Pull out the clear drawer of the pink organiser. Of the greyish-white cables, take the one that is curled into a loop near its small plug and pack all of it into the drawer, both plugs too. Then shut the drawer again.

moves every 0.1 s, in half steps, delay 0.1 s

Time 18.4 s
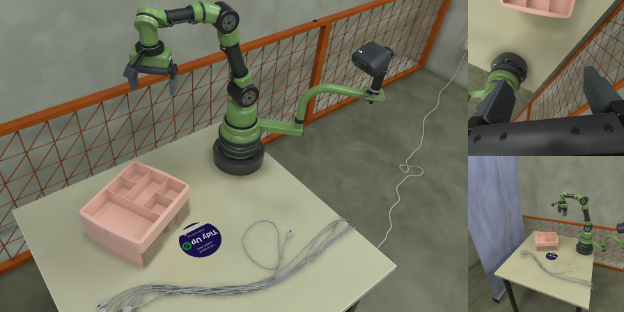C543 R455658480500600500401500513094

hold
R497506488496500501500
R494514468493500503500
R491524435485502506500
R490534405478504509500
R493542378469508508500
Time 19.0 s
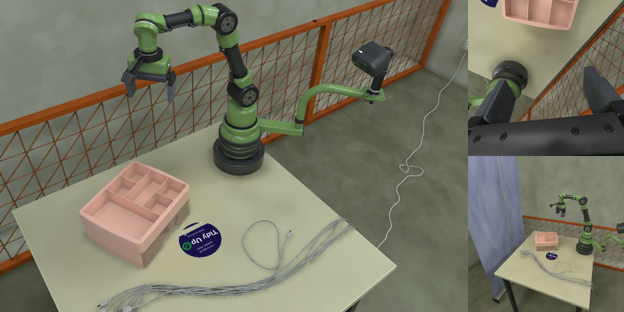C543 R454661473497600494401498514094

R499546363462512507500
R508544353457518504500
R516540350453522501500
R524536349451530496500
R531534350449534490500
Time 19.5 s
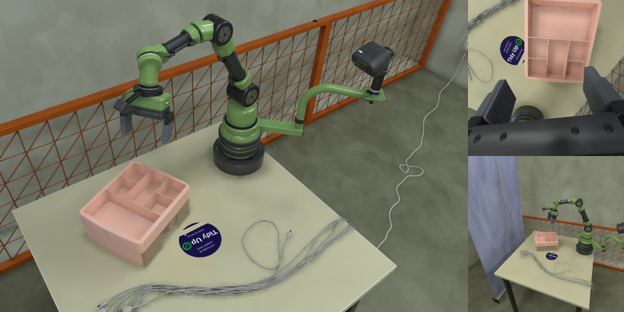C543 R455670442491594467403500526094

R536532357448540484500
R537530367449544479500
R538528379450548477500
R537528393454550475500
R536528406455550475500
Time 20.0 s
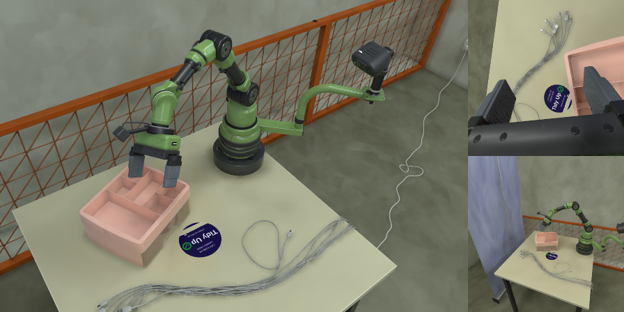C543 R463678412486577438418526551094

R532528418458552471500
R530530428460552471500
R527534438461554472500
R523536450464554474500
R519540462464556474500
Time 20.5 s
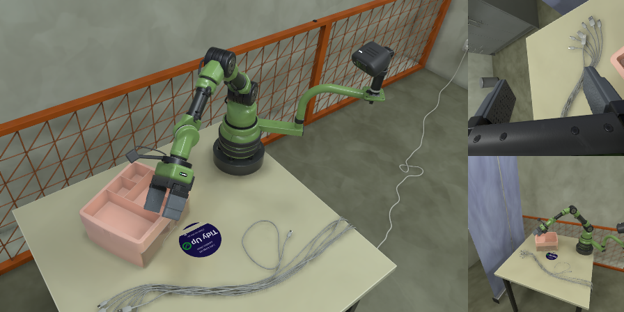C543 R469685395472560425451559564094

R518542474464556475500
R516544485465558477500
R514548499465558482500
R513552510464558486500
R513556523464558491500
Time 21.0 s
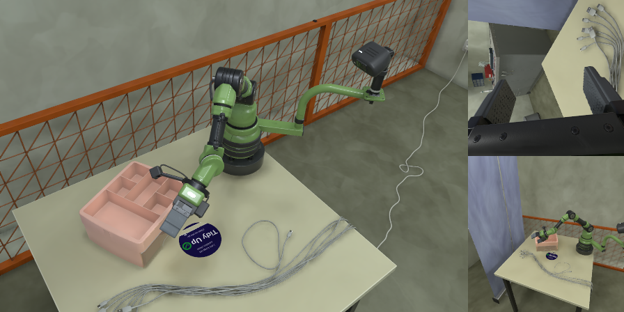C543 R473695391448546428491581558094

R511558534462558496500
R514560551460558503500
R516560562459556512500
R521568575459548521500
R525580585459536527500
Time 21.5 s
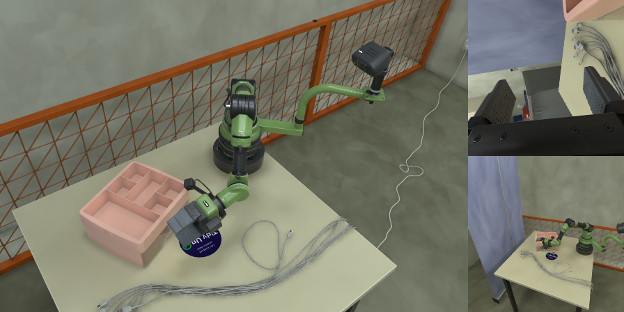C543 R476707399422528444510594533094

R518592583468522528500
R505596571480510519500
R488584552491502510500
R475562534
R475538519
